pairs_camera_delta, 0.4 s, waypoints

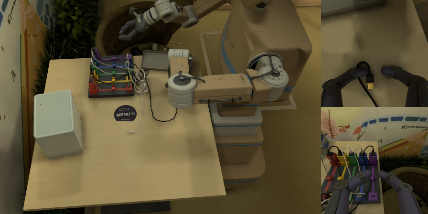R -177 -330 1377, -82 35 46, -3 -82 57, 14, tips 0 -15 146, 0 15 147. L 88 -70 1419, 5 37 93, 96 22 -14, 24, tips 0 21 130, 0 -20 130. Base. Camera 1124, 1 -57 -82

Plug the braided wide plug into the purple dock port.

R: position x=+0 y=+0 z=+0 grip=-1 thumb thumb_x=+0 thumb_y=+0 thumb_z=+0 index index_x=+0 index_y=+0 index_z=+0 | L: position x=+1 y=-22 z=-57 rotation rx=+0.0 ry=+5.0 rz=+6.7 grip=+1 thumb thumb_x=+0 thumb_y=+0 thumb_z=+0 index index_x=+0 index_y=+0 index_z=+0 | base forward=+0 left=+0 turn_left=+0.0
